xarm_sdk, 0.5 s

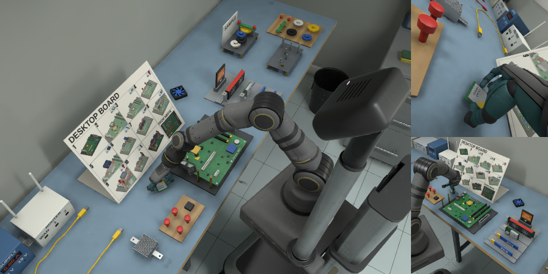R 427 324 6, -1 0 -100, 25 97 0, 22, tips 13 15 91, 14 62 92, 5 38 53. Base. Camera -167 651 1157, 45 -41 -79, -67 -74 0
arm.set_servo_cartesian([426.9, 323.9, 5.7, -179.8, -0.4, 165.6])
arm.set_gripper_position(234)
arm.move_thumb(13.4, 15.1, 91.0)
arm.move_index(14.5, 62.1, 91.6)
arm.move_middle(5.2, 37.5, 53.0)
base.move(0.0, 0.0, 0.0)

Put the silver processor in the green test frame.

arm.set_servo_cartesian([424.5, 326.3, 3.5, -179.6, 0.2, 118.5])
arm.set_gripper_position(74)
arm.move_thumb(14.3, 30.9, 85.7)
arm.move_index(16.6, 46.2, 85.1)
arm.move_middle(5.2, 37.5, 52.9)
base.move(0.1, 0.1, 0.0)
